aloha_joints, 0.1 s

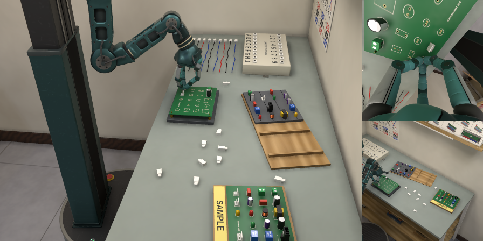R joints -7 -12 135 -9 -91 -166, 317 19 51, -14 3 -99, -98 17 14, 2, tips 0 -8 152, 9 5 152, -8 5 152. Torso joints 686. Base. Camera 357 -1232 715, -4 84 -55, 100 2 -4
[-0.121, -0.215, 2.349, -0.151, -1.595, -2.889, 0.01, 0.000, -0.008, 0.152, 0.009, 0.005, 0.152, -0.008, 0.005, 0.152, 0.686, 0.000, 0.000, 0.000]

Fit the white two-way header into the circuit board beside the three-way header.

[-0.121, -0.216, 2.343, -0.151, -1.588, -2.888, 0.00, 0.000, 0.003, 0.146, -0.008, -0.003, 0.141, 0.009, -0.003, 0.141, 0.686, 0.000, 0.000, 0.000]
